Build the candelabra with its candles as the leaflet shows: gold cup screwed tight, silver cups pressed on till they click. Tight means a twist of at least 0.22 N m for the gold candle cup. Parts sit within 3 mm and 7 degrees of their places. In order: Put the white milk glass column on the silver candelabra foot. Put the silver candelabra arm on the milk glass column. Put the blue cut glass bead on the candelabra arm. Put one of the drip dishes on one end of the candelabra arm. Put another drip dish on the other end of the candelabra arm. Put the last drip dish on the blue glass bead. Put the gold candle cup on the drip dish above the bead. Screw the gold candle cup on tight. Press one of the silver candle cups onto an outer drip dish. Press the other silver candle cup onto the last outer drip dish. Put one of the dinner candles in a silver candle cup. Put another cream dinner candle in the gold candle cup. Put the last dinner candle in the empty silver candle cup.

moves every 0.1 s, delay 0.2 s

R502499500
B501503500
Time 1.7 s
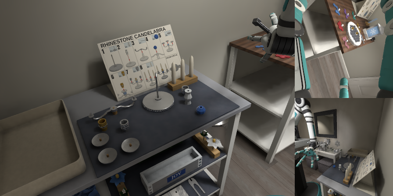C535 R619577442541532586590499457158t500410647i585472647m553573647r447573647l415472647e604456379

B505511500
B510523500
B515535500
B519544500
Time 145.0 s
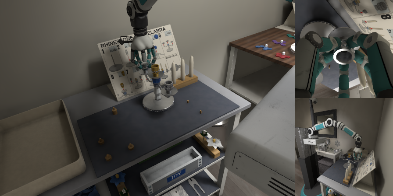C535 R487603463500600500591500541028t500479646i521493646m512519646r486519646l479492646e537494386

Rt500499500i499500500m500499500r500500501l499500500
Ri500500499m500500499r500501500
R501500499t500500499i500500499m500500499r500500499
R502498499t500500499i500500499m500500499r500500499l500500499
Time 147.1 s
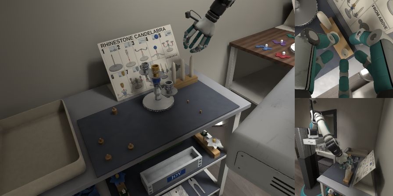C535 R544594482443582503569547555040t500472647i527491647m516523647r484523646l474491647e582485396

hold
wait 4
R499499498
hold
hold
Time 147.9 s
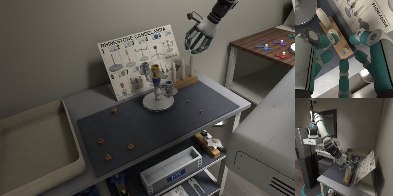C535 R545595482442582503569547555040t500472647i527491647m516523647r484523646l474491647e582486397

R500498499
R501505499
R503518499
R504532500
R503541500500500499500
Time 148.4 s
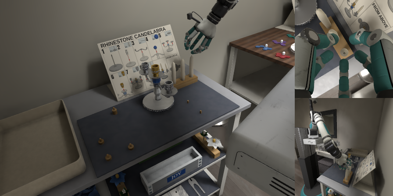C535 R545596482442582503569547555040t500472647i527491647m516523647r484523646l474491647e582486397

R502542499
R501536498
R501527498
R500518498
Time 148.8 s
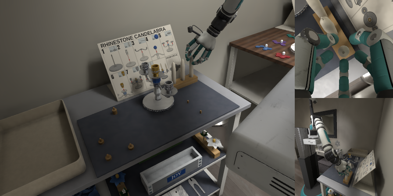C535 R546612483443582502569547555040t500472647i527491647m516523647r484523646l474491647e582498401

R500513499t500504500i496501500m498497500r501498500l503501500
R500509499t500505500i495502500m497496500r502497500l505502500
R500506499t500505500i495502500m497496500
Rt500505500i495502500m497496500r502497501l505502500
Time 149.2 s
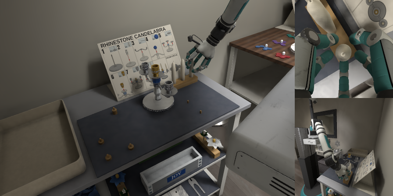C535 R546621482443582502569547555039t500472647i527491647m516523647r484523646l474491647e583505403

Rt500505500i495502500m497496500r502497501l505502500
R500499498t500505500i495502500m497496500r503496500l505502500
Rt500506500i494502500m497496500r503495500l505502500
Rt500501500i494502500m497495500r501499500l505502500
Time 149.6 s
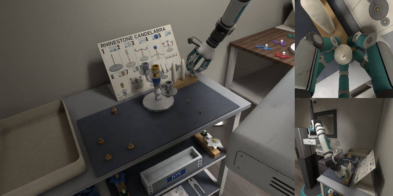C535 R546624483443582502569547555029t500479647i521493647m513518647r486520647l479493647e583506403

Rt500500499i499500499m497495500r500499499l501500500
Rt500505497i493502496m497496497r504494496l505501497
Rt500511495i487504492m493491493r508488493l512504493
Rt500515493i482506490m491488490r511485491l517506490
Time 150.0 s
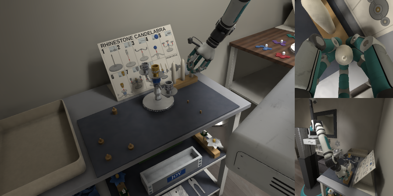C535 R546624483443582503569546555023t500481647i518494648m510514648r487518647l483494648e583506403

Rt500511495i486504492m492490493r509488493l514505492
R499492499
R499481499t500511495i486504492m492488492r510486492l514505492
R499466499t500511494i485504492r511485491l516505491
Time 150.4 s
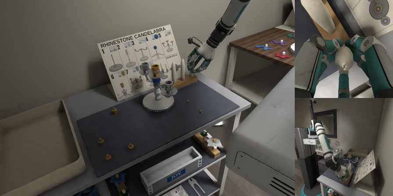C535 R547624483443582503569546555020t500484647i516495647m510514646r487517647l484495647e583506403

R500454499500500500500t500513493i483504490m491486490r512484490l517506489
R499448498500501500500i482504489m490485489r513483488l518506488
R498447497500502499500t500513493r511484490
R493447497500504498500i482504490l518506489
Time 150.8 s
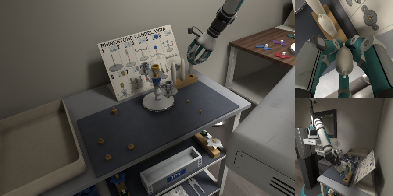C535 R546609483444582503570546555019t500484646i516496646m510514646r488516647l484495646e582496401

R488448495499505497500
R481451492499506497500
R474455490500506497500
R468460489500505498500
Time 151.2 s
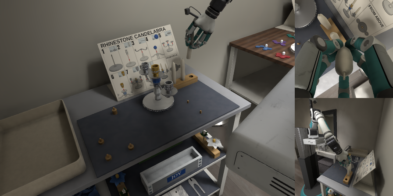C535 R543587481447584506575544550019t500484646i516496646m510514646r488516647l484495646e580480393

R462467487499505498500
R457475485499505497500
R453482483499505497500
R452488483499506498500
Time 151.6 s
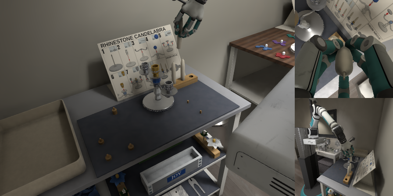C535 R528572477451586510580541543019t500484646i516496646m510514646r488516647l484495646e574467384

R451494483499506498500
R451500483499505498500
R452505484500505497500
R457509486500505498500
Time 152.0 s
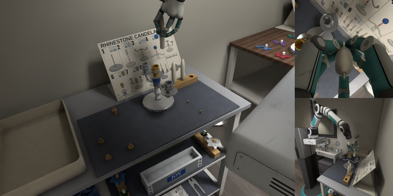C535 R507568469455588513585538536019t500484646i516496646m510514646r488516647l484495646e564462378

R465512487499505499500
R476514491499504499500m489485489r511484489l518507488
R486513495500502499500
R494509497
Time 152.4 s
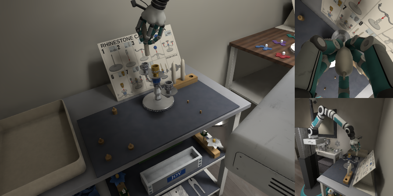C535 R490573463459590515589536529019t500484646i516496646m510514646r488516647l484495646e555463375

R499504498500501500500i483503491
hold
hold
hold
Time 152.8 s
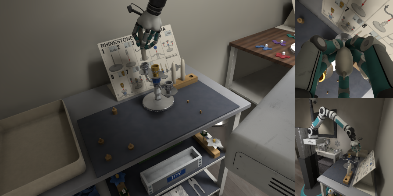C535 R487577462460590516590535527019t500484646i516496646m510514646r488516647l484495646e552465376

hold
hold
R501499500
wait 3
R502506499501500501500
R502513499
R501513499500500501500
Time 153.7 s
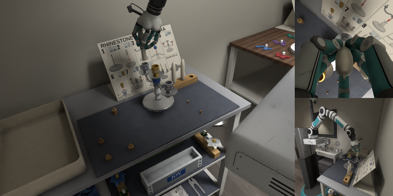C535 R487577463460590516590535527019t500484646i516496646m510514646r488516647l484495646e552465376

R500507500
R501505499
R502505499
R501503499
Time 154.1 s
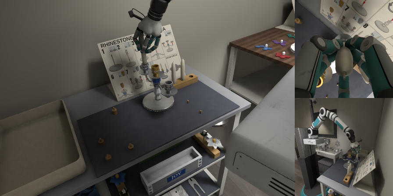C535 R487582463459590516589536527019t500484646i516496646m510514646r488516647l484495646e552467378

hold
hold
hold
R501506499t499512493m489484489l518508488
R501512499
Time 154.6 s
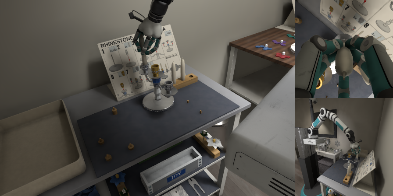C535 R487583463459590516589536527019t500484646i516496646m510514646r488516647l484495646e551468378

R501512499
R501508500
hold
hold
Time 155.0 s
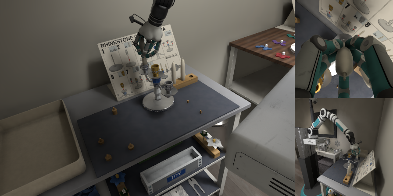C535 R487587463459590516589536527019t500484646i516496646m510514646r488516647l484496646e551470379

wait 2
R501499499t500506497i492501496m494492495r506492495l510504495
Rt500501500i499500500m500499500r500499500l501500500
R501498499t500499500i501500500m500501500r500501500l499500500
Rm500501500r500501500
Rt500499499i500500499m500500499r500500499l499500499
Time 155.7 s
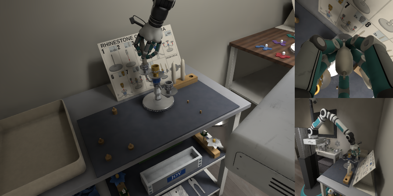C535 R488588463459590516589536527021t500483647i517495647m510515647r488517647l483495647e550470380

R501496499i501499499m501500499r499500499
R501485499t500495499i505498499m503503499r497503499l495498499
R502472499501499501500t500498500i503498500m502502500r499501500l498499500
R504460500501498502500t500495500i505498500m503504500r498503500l496498500
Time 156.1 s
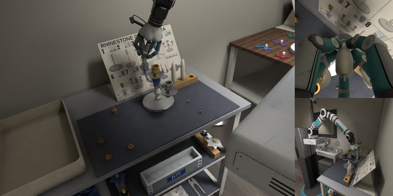C535 R488587462459590516589536527024t500482646i518495646m511516646r487518647l482495646e551470380

R508454502501497502500t500494501i506498501m504505501r497505501l494498501
R516454504500496503500t500493500r497504500
R524459506500495503500
R535473509501495503500t500498500i502499500r500500499l498499500
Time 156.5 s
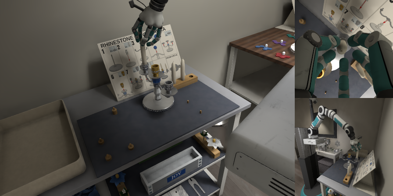C535 R490570463456589516587538531035t500475646i524493646m515520647r484522647l477493647e554463375

R543489512501496502500r500499500
R546506513500496502500
R544517512500496503500
R541526511500496503500
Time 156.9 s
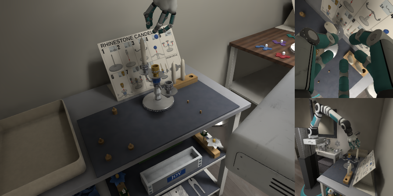C535 R505561468452587514584541537040t500472646i526491647m516522647r483523646l474492647e563458373

R539531510501496503500
R535535508501496502500
R531537507501496502500
R526540506501496503500
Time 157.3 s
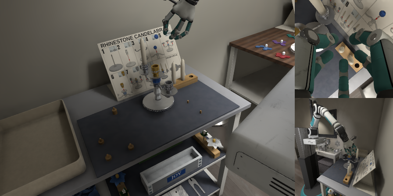C535 R522573473447584511579544542040t500472646i527491647m516522647r483522647l474491647e570464381

R522541505501496503500
R514534503501497502500
R507525501501498501500
R502512499
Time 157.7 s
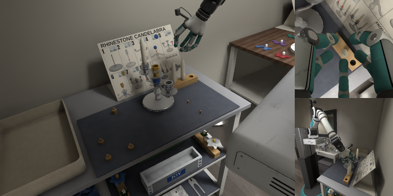C535 R532590476443582508575547547040t500472646i527491647m516522647r483522647l474491647e575475390

R501503498
hold
hold
hold
